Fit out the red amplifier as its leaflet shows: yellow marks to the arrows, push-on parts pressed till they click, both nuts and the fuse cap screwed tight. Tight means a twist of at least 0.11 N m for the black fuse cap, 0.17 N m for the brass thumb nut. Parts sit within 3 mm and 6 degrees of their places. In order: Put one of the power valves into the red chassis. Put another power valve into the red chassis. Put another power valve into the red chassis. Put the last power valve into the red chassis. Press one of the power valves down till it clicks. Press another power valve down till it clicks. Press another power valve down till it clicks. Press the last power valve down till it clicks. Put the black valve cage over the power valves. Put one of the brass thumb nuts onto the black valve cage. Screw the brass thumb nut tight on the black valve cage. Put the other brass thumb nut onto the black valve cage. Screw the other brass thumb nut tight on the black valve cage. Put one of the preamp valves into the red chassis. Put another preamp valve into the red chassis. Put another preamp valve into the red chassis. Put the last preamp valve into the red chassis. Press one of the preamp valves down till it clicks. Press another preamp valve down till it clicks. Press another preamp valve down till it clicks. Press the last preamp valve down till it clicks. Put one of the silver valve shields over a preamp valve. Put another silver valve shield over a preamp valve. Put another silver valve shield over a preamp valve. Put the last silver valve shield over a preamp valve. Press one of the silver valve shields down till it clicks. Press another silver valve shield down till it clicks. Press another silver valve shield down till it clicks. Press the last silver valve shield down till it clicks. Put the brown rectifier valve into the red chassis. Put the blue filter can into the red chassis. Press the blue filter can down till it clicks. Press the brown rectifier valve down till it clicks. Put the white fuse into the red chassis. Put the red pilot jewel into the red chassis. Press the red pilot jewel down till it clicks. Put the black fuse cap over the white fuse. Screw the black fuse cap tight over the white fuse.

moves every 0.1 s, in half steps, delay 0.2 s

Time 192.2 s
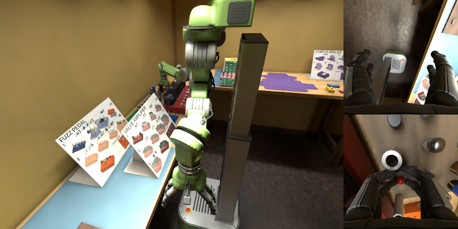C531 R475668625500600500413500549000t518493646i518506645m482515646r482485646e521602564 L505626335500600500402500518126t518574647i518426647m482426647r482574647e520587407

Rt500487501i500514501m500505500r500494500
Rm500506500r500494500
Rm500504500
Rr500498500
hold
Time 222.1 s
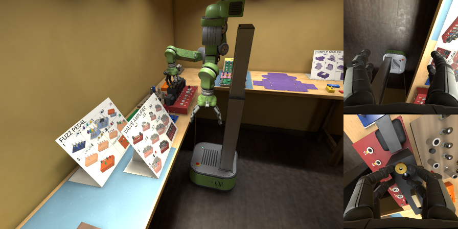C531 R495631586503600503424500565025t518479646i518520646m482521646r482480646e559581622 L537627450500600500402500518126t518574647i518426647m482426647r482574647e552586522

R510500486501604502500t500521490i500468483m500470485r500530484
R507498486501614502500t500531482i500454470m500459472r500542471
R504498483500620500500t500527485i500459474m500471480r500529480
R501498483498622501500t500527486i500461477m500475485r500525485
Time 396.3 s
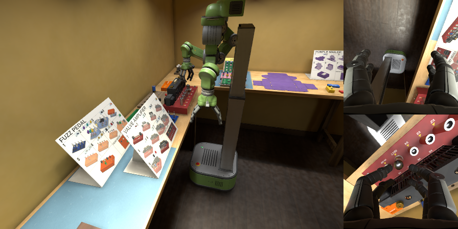C531 R522629614500600496419498441034t519475646i518525647m482525646r482475646e591594639 L537627450500600500402500518126t518574647i518426647m482426647r482574647e552587522

R392494569497478502500
R387514561503478501500
R387532554507480500500
R388542551507478500500e396498508
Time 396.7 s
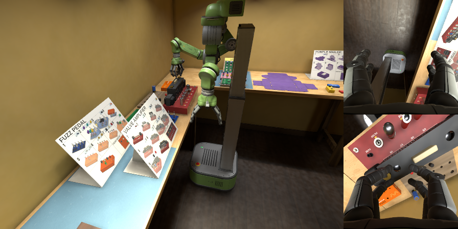C531 R501624628500600491427494431034t519475646i518525647m482525646r482475646e576588636 L537627450500600500402500518126t518574647i518426647m482426647r482574647e552587522

R388548548507478500500
R390550547506478501500
R391552549504476502500
R395554548504476502500
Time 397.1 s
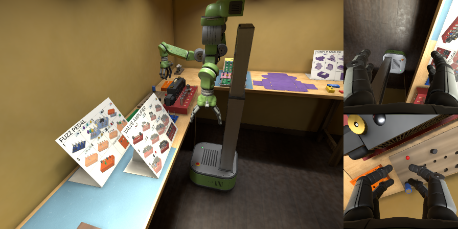C531 R480632638504600495437499422034t519475646i518525647m482525646r482475646e553587638 L537627450500600500402500518126t518574647i518426647m482426647r482574647e552587522

R408554542504480507500
R428550532504484509500
R457542518504490509500
R479532509503494508500
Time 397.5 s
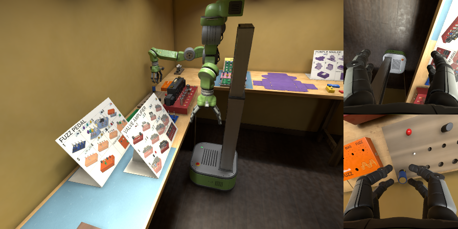C531 R456645648504600499452501412034t519475646i518525647m482525646r482475646e532585642 L537627450500600500402500519126t518574647i518426647m482426647r482574647e552587522

R495518503
R500508500
R502504499499500503500
hold
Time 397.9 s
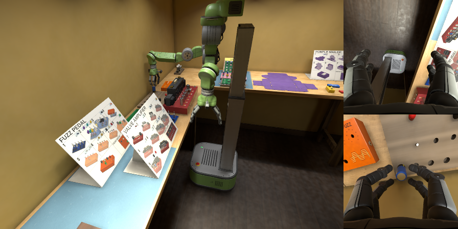C531 R452650650501600500455501411034t519475646i518525647m482525646r482475646e528585643 L537627450500600500402500518126t518574647i518426647m482426647r482574647e552587522

hold
hold
hold
hold
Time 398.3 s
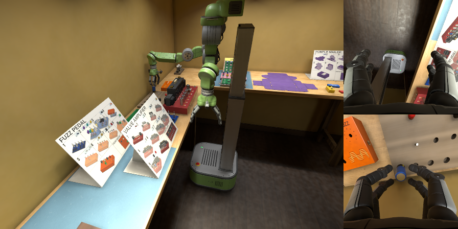C531 R451651650500600500455500410034t519475646i518525647m482525646r482475646e528586643 L537627450500600500402500518126t518574647i518426647m482426647r482574647e552587522

hold
hold
R504498502
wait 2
R503510501
R503522501
R503528501
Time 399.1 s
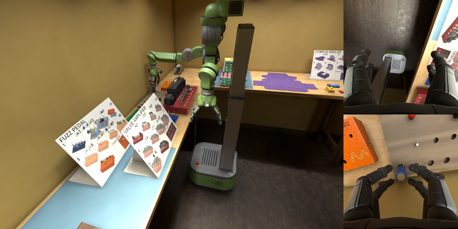C531 R452651650500600500455500411034t519475646i518525647m482525646r482475646e529586643 L537627450500600500402500518126t518574647i518426647m482426647r482574647e552587522

R502526503
R501516502
hold
R503498501
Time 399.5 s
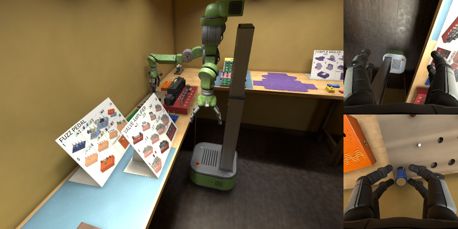C531 R452657650500600500455500411034t519475646i518525647m482525646r482475646e528588643 L537627450500600500402500518126t518574647i518426647m482426647r482574647e552587522

hold
Rt500502500i500497500m500498500r500502500
Rt500504500i500495500m500496500r500504500
Rt500504500m500496500
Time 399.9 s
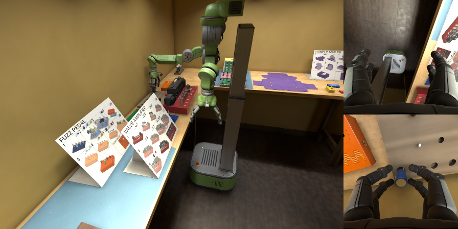C531 R452657650500600500455500411034t519475646i518525647m482525646r482475646e528588643 L537627450500600500402500518126t518574647i518426647m482426647r482574647e552587522

Rt500503499i500495499m500495499r500505499
Rt500513495i500480492m500479492r500521492
Rt500523489i500467482m500465482r500535482
Rt500523489i500468482m500462480r500537480
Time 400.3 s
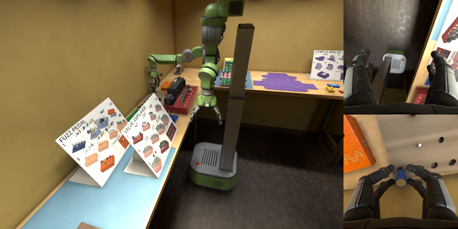C531 R452657650500600500455500411024t519480646i518520646m482522646r482478646e528588643 L537627450500600500402500518126t518574647i518426647m482426647r482574647e552587522

Rt500490505i500515507m500499501r500501501
R503494501
R503482501
R506466501500498500500m500497500r500503500
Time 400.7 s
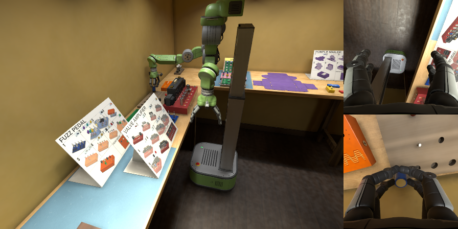C531 R452657650500600500455500411000t519491642i518503639m482521646r482479646e528588643 L537627450500600500402500518126t518574647i518426647m482426647r482574647e552587522

R521448496501494502500m500496500r500504500
R541438490499486503500i500501500
R568428480499476503500m500495499r500505499e566500488
R591422475499470503500e584496486
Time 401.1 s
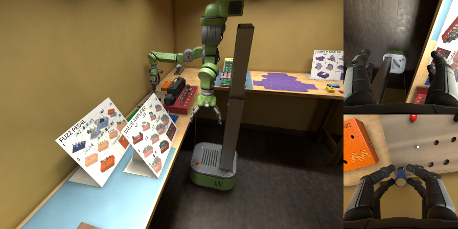C531 R454649649499600500458500409023t519481647i518520647m482522648r482478648e530587642 L537627450500600500402500518126t518574647i518426647m482426647r482574647e552587522

R605420471499466506500m500494498r500505498e597494485
R610424467500462507500r500506498
R610422467499462510500m500493498
R608426469499462513500m500493498r500507498e608496490
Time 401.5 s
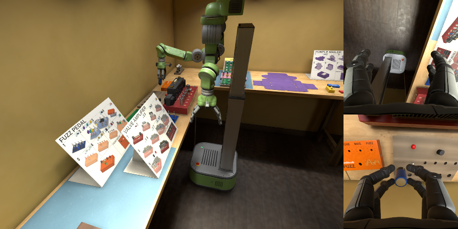C531 R472633644494600499479498402023t519481647i518520647m482522648r482478648e548588640 L537627450500600500402500518126t518574647i518426647m482426647r482574647e552587522

R610428467500460514500m500493497e609508492
R614436467499458517500m500492497e612514492 Le500500500
R620452465499454513500r500508497
R625468465498450508500
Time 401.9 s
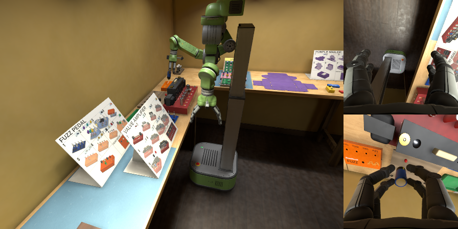C531 R492619638485599497504498400024t519481647i518520647m482522647r482478647e572588637 L537627450500600500402500518126t518574647i518426647m482426647r482574647e552587522

R620492465499454503500m500492497r500509497
R609516470501464497500
R587548477505486485500m500491497r500509497
R568574484508506476500
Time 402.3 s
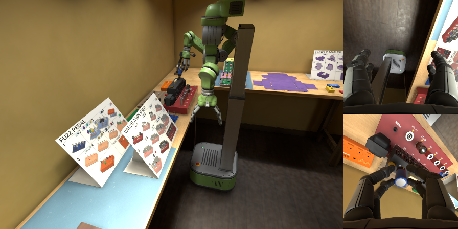C531 R519613630478597490539499408024t519481647i518520647m482521647r482478647e597589637 L537627450500600500402500518126t518574647i518426647m482426647r482574647e552587522

R548588490510520472500r500510497
R534588494510526475500m500490497
R521572496507520481500
R511548498505512490500r500511497
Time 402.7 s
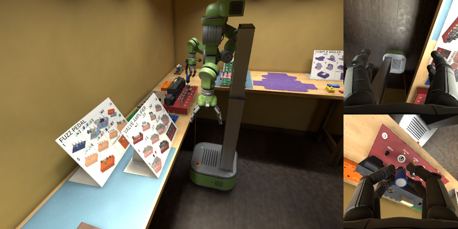C531 R533628626493600497533499406024t519481647i518520647m482521647r482478647e608592640 L537627450500600500402500518126t518574647i518426647m482426647r482574647e552587522

R504524500m500489497
R504512502
Rr500512497e496514498
R501500502m500488497r500512496
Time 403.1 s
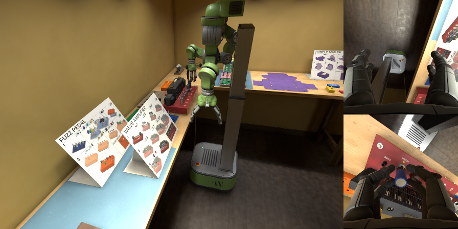C531 R535637626500600500526501403024t519481647i518520647m482521647r482479647e607596641 L537627450500600500402500518126t518574647i518426647m482426647r482574647e552587522

hold
Rr500512496
Rm500487497r500513496
Rm500487496
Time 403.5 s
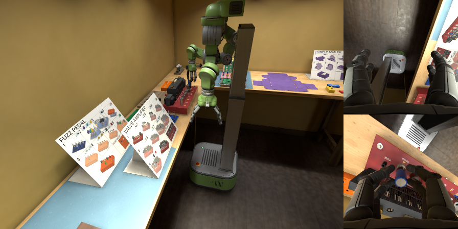C531 R535637626500600500526501403024t519481647i518520647m482522647r482479647e607597641 L537627450500600500402500518126t518574647i518426647m482426647r482574647e552587522

Rm500486496
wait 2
R498500501m500486495r500514496
Rm500485495
hold
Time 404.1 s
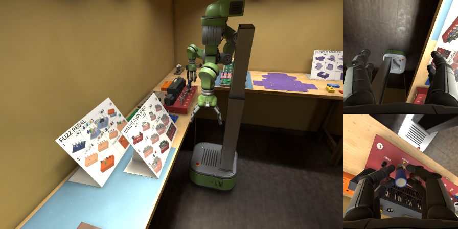C531 R535637626500600500526500403024t519481647i518520647m482521647r482479647e607597641 L537627450500600500402500518126t518574647i518426647m482426647r482574647e552587522

Rm500485495r500515495
hold
R501500502499500498500
R499502503
R499506503497500499500m500484494
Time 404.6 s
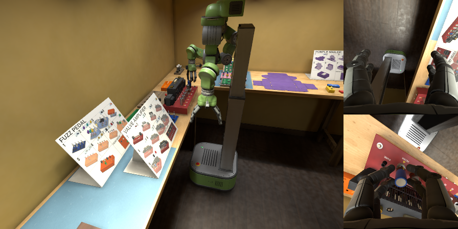C531 R535637626500600500526500403024t519481647i518520647m482521647r482479647e607597641 L537627450500600500402500518126t518574647i518426647m482426647r482574647e552587522

R501510502r500516494
R501512502
R501512502m500484494
R499512503r500517494
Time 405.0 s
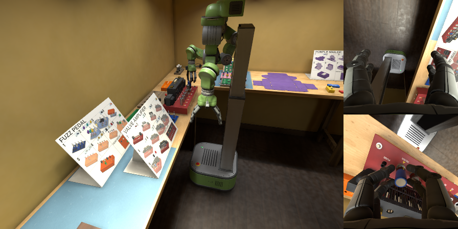C531 R535638626500600499526499403024t519481647i518520647m482521647r482479647e607598641 L537627450500600500402500518126t518574647i518426647m482426647r482574647e552587522

R501512502m500483494
R501510502
hold
hold
